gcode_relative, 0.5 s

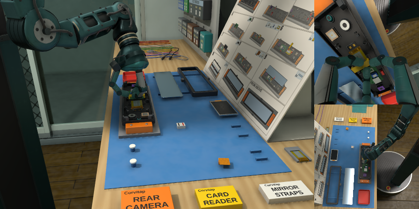R 205 253 48, -4 -3 -100, -87 50 2, 15, tips 0 -17 136, 14 8 136, -13 8 137. Base. Camera 594 -423 370, -37 83 -41, 92 40 -2

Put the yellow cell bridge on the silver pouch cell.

G91 G1 X-0.5 Y0.3 Z-4.7 A0.0 B0.0 C0.0 S0.2
M100 (middle) 0.1 -0.1 -0.5
